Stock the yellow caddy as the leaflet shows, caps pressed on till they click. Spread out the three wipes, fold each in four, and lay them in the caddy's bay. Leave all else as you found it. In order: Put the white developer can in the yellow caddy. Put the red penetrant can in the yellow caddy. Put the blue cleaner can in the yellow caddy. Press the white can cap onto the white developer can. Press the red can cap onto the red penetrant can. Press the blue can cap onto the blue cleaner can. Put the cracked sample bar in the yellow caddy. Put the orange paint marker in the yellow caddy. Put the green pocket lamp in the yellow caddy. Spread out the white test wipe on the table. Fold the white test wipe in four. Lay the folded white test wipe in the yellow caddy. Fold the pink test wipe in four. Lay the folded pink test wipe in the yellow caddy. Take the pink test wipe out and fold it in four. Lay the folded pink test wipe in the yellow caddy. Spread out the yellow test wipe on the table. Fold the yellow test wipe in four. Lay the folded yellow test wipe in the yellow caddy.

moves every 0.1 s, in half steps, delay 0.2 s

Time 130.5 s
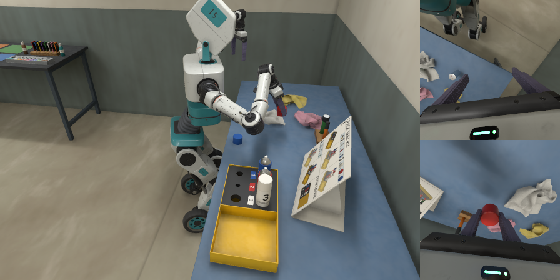C535 R594688584543590508481500598050e542662516 L545662732500600500457500590128e489628770

R486488420501528498500
R486488420498528499500
R486488420498526499500
R486488420498526499500
R485488419498528499500
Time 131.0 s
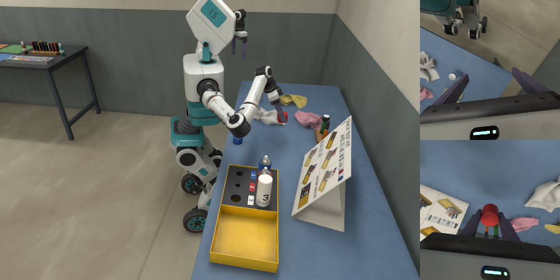C535 R590685562545589497507500600050e525659506 L545662732500600500457500590128e489628770

R485488419500528500500
R484488421501528498500
R479488425500528500500
R471488430499528502500
R468490435501528503500
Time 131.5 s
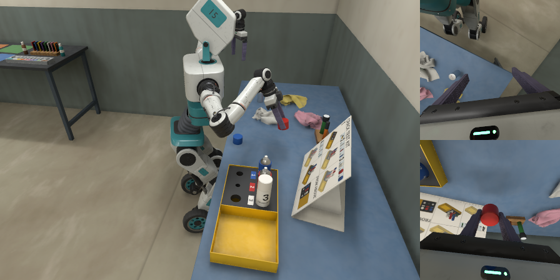C535 R585682540544589485533499594050e508655502 L545662732500600500457500590128e489628770

R464490439502528504500
R460490442504528505500
R457492443504528505500
R456492444503528506500
R457492447503528506500
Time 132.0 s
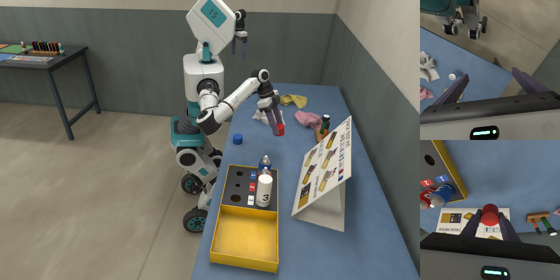C535 R575679523535591477557498582050e495651502 L545662732500600500457500590128e489628770

R460492446503528506500e454470508
R458490445504528505500e444458513
R457490447502528504500e446456517
R461492447502526504500e450450522
R465494449502524504500e456452523
